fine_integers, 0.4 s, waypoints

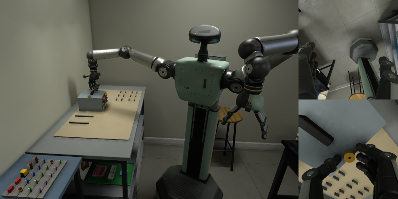R 184 -863 151, 0 1 -100, -22 -97 -1, 30, tips 0 -23 144, 23 24 146, 0 25 147, -23 23 147. L 495 341 330, 0 0 -100, 0 -100 0, 126, tips 0 76 145, 23 -74 147, 0 -74 147, -23 -74 147. Base. Camera 1260 393 718, -77 -50 -39, -55 83 2
18376,-86297,15078,-31150,3532,-22,3013,0,-2324,14409,2303,2380,14650,0,2459,14665,-2303,2346,14690,49478,34060,33004,-31407,10,30,12610,0,7573,14487,2303,-7406,14654,0,-7406,14654,-2303,-7406,14654,0,0,0

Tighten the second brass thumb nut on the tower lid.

18204,-85102,18399,-31179,3528,-27,3586,0,-2790,14490,2303,2596,14631,0,2559,14665,-2303,2519,14718,49507,34085,33016,-31415,5,30,12610,0,7573,14487,2303,-7406,14654,0,-7406,14654,-2303,-7406,14654,-7,-6,2
